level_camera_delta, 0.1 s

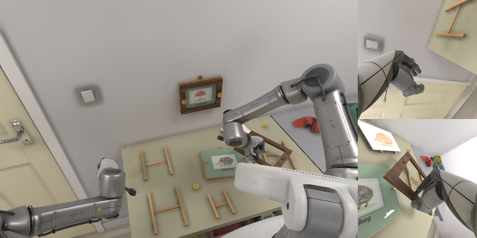R 309 822 685, 28 94 -20, 73 -7 68, 8, tips 16 33 134, 19 66 136, 7 49 68, -11 47 60. L -332 771 560, -57 81 12, 0 14 -99, 34, tips 14 -26 134, 25 -75 135, 7 -76 135, -11 -43 71. Base. Camera 898, -3 65 76, 100 4 0

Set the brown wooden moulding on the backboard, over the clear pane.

R467500485501472499492t505529489i503471487m500500500r500499500 L500500500500500500499t500500500m499500500r500500500 B500500500
